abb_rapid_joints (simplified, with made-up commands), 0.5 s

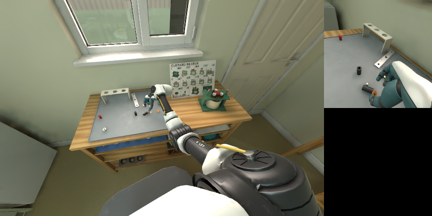R joints 37 6 68 34 -75 -11, 613 -169 932, -12 36 -92, 96 29 -1, 24, tips 15 19 125, 15 72 125, 7 44 75, -10 40 66, -21 39 60. Torso joints 441. Base. Head -25 48. Camera 65 -37 1542, 60 -28 -74, -42 -91 0
MoveAbsJ [37.0,5.5,68.2,34.2,-75.5,-11.1], v10, fine, tool0;
g_MoveTo 24.1;
Set_thumb [15.2,18.9,124.5];
Set_index [15.4,72.3,125.5];
Set_middle [6.6,43.6,74.5];
Set_ring [-10.0,39.9,66.0];
Set_little [-21.3,39.1,59.7];
Set_torso [440.7];
Set_base [0.0,0.0,0.0];
Set_head [-25.1,47.9];

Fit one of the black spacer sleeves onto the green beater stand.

MoveAbsJ [39.3,6.0,58.6,41.2,-71.4,-15.6], v80, fine, tool0;
g_MoveTo 15.8;
Set_thumb [15.2,22.8,123.9];
Set_index [15.4,67.1,124.6];
Set_middle [6.6,43.7,73.5];
Set_little [-20.7,39.2,59.1];
Set_base [-0.1,-0.1,0.0];
